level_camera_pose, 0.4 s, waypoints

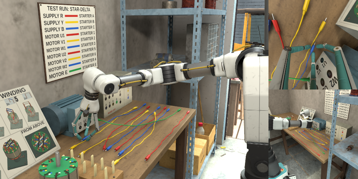R -229 518 1072, -22 96 14, -82 -26 51, 25, tips 0 -17 199, 17 10 199, -18 10 199. Base. Camera 533, 0 27 96, 100 1 0
R443629518478596514418474551025t500500500i500500500m500500500 B500500500

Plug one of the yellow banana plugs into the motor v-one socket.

R448630514478597514418474551027t500495502i500501501m501500500
